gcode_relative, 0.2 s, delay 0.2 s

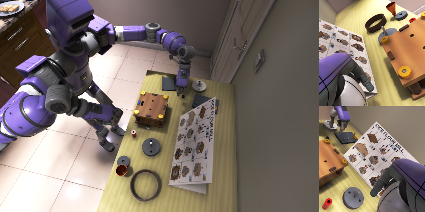R 458 -215 1163, 0 0 -100, 80 61 0, 28, tips 15 17 124, 15 76 125, 6 44 74, -10 40 66. L 590 202 999, -1 0 -100, -40 92 1, 25, tips 15 -19 125, 15 -75 125, 6 -43 74, -10 -40 66. Base. Camera 798 -405 1786, -27 48 -83, 87 50 1

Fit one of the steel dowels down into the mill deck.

T2 G91 G1 X23.8 Y13.4 Z-8.2 A-0.1 B0.4 C8.2 S24.6
